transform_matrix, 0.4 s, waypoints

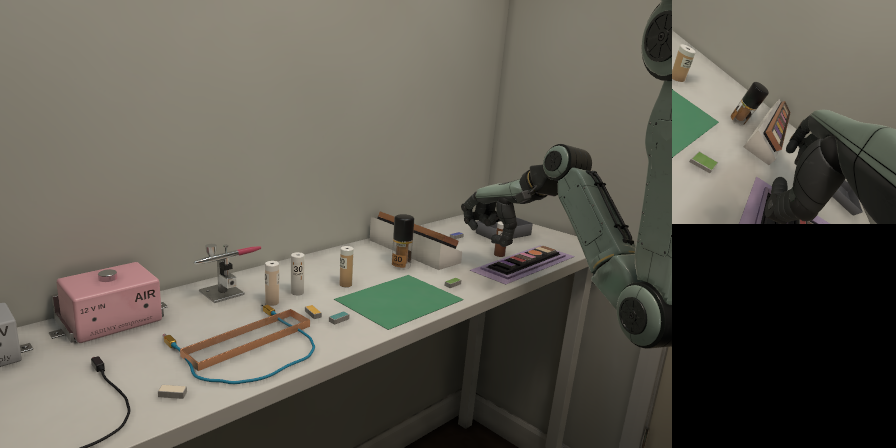R 432 -219 873, 19 -12 -97, 93 -30 22, 27, tips 22 24 129, 22 88 130, 8 52 89, -13 48 80. Base. Camera 14 966 1280, 55 -78 -31, -81 -58 3
matrix: 0.317 0.929 0.193 0.432 0.947 -0.298 -0.120 -0.219 -0.053 0.221 -0.974 0.873; gripper: 0.027; thumb: 0.022 0.024 0.129; index: 0.022 0.088 0.130; middle: 0.008 0.052 0.089; ring: -0.013 0.048 0.080
base: 0.000 0.000 0.000

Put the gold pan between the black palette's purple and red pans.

matrix: 0.335 0.887 0.318 0.511 0.940 -0.336 -0.053 -0.079 0.060 0.317 -0.947 0.894; thumb: 0.022 0.025 0.129; index: 0.022 0.088 0.131; ring: -0.014 0.049 0.079
